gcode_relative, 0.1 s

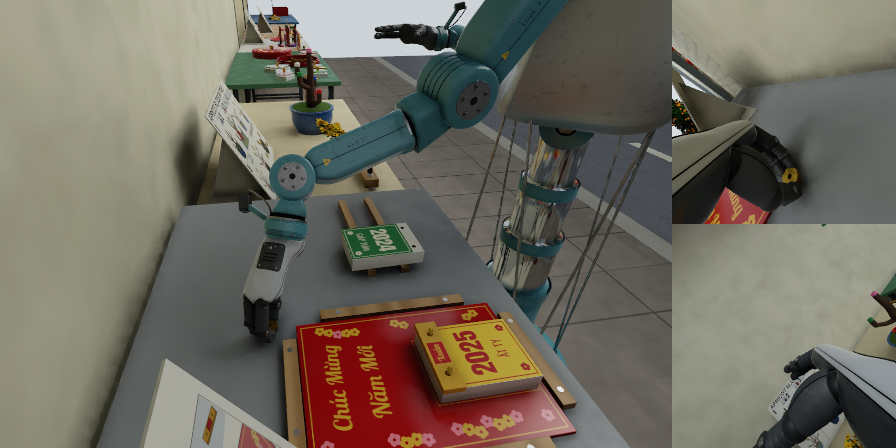R 464 -94 340, 7 100 3, 100 -7 1, 96, tips 15 -12 123, 21 106 124, 4 106 125. L 288 659 15, 0 0 -100, 35 -94 0, 17, tips 15 -31 124, 24 -63 125, 6 -63 125. Base. Camera -23 948 459, 46 -71 -54, -84 -55 0

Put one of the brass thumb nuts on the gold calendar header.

T2 G91 G1 X0.0 Y0.0 Z4.5 A0.0 B0.0 C0.0 S2.0
